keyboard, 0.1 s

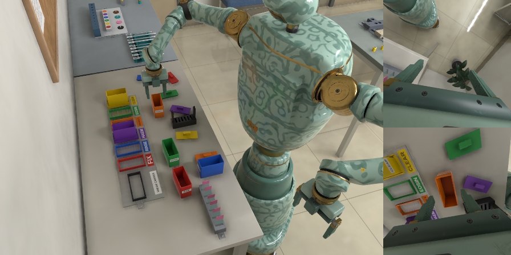R -158 940 1138, 0 100 0, 97 0 23, 64. L 352 862 480, -1 100 0, 53 1 -85, 110. Base. Camera 1039, 0 71 70, 100 0 0

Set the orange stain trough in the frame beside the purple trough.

R> d1 f4 s1
